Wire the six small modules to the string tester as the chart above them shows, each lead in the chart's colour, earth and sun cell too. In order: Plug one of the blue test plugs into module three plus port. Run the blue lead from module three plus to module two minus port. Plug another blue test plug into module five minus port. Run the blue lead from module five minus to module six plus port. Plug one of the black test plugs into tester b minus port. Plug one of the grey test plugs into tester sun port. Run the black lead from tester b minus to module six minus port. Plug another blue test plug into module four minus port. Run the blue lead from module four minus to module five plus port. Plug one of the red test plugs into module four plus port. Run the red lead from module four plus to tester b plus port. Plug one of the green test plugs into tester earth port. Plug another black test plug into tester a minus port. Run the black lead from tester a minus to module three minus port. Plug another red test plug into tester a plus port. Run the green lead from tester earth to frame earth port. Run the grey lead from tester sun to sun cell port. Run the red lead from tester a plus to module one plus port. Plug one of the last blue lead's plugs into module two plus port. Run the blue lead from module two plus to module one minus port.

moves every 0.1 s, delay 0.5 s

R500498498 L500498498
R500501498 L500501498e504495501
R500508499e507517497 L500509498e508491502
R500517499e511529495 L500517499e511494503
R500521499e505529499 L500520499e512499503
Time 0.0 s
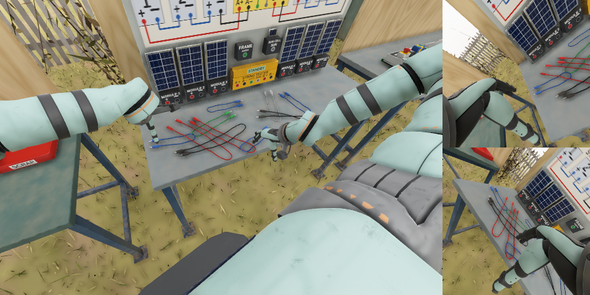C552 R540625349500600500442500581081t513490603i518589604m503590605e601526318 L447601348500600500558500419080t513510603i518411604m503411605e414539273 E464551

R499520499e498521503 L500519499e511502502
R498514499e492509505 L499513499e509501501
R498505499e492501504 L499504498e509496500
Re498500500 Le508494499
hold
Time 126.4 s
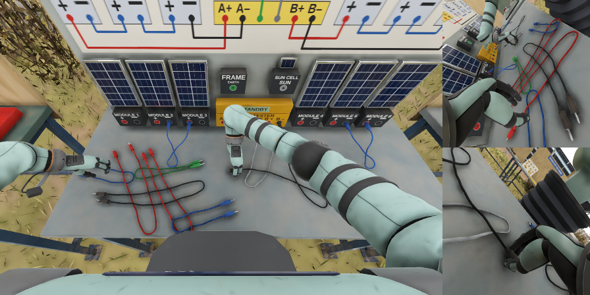C555 R516654334497600497504497400016t513524605i518552606m504552605e554589305 L401635321494599512410500457026t513480605i518442605m504441605e372577238 E500554

Rt502522492i499488495m500494497
Ri499487495m500493497
hold
R501499497i500487495
R501495498t502521492
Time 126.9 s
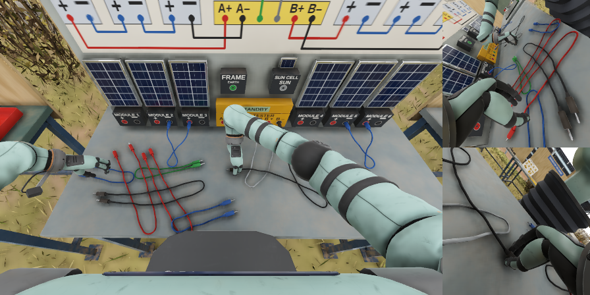C555 R516654334497600497504497400010t513526605i518548606m504549606e554589305 L401635321494599512410500457026t513480605i518442605m504441605e372577238 E500554

R501488499500501500500
R502475499501505501500
R504463498502510501500
R511457498502516501500
R518455498503521501500
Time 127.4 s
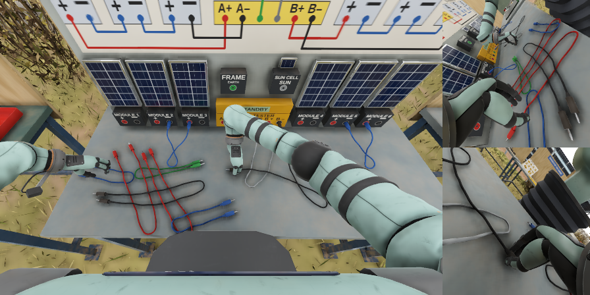C555 R516655334497600497504497400009t513527605i516548605m503548605e555589305 L401635321494599512410500457026t513480605i518442605m504441605e372577238 E500554

R526459499503524501500
R533464500503526501500
R539471500503526501500
R543478500503525500500
R546484501503525499500
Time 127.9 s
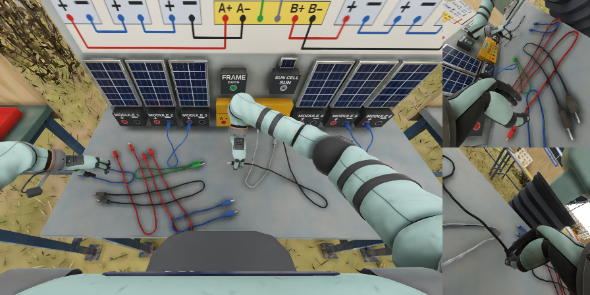C555 R517642334496600500493499400009t513527605i518548605m503548605e569585306 L401635321494599512410500457026t513480605i518442605m504441605e372577237 E500554

R547489502503526499500
R548493502503526498500e536498469
R548497501503526498500e532498468
R544500501503526497500e529496469
R540501502503526497500
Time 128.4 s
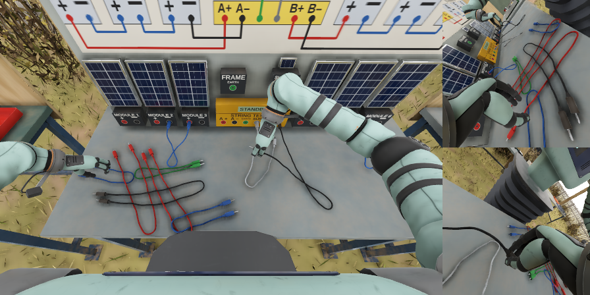C555 R536622335498599510444507417009t513527605i518548605m503548605e598580300 L401635321494599512410500457026t513480605i518442605m504441605e372577238 E500554

R533502502503527497500
R525502501503526496500
R515501500502521496500
R506500500501516497500
R502499500501509499500
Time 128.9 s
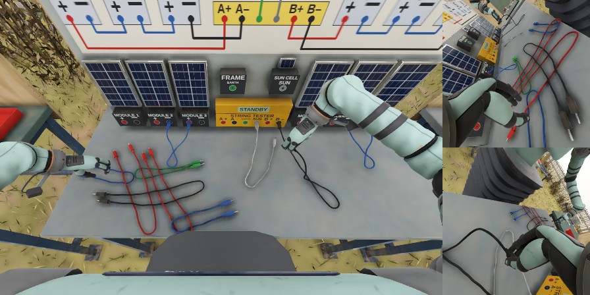C555 R562620337507599515412513455009t513527605i518548605m503548605e617577283 L401635321494599512410500457026t513480605i518442605m504441605e372578238 E500554

hold
hold
hold
hold
hold
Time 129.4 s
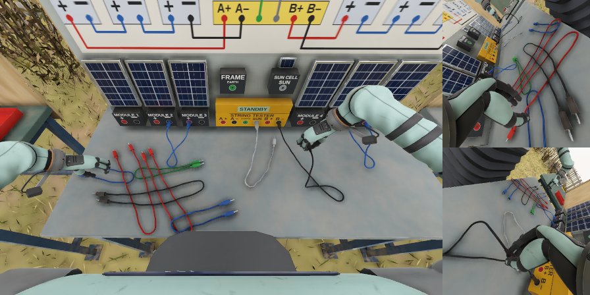C555 R573621338520597513402520498009t513527605i518548605m503548605e625575273 L401635321494599512410500457026t513480605i518442605m504441605e372578238 E500554

R499499499
hold
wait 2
B500498500
B500491500
B501480500
